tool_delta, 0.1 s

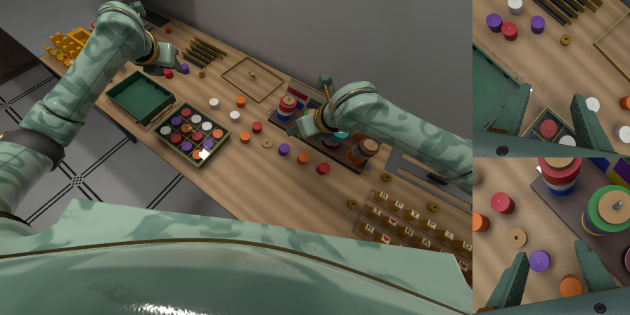R 186 458 313, -16 90 40, 93 1 37, 53. L -199 387 485, 9 82 57, 99 -1 -14, 47. Base. Camera 568, 0 90 43, 100 0 0

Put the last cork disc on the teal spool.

R516461520512506477500 L500500500 B500500500
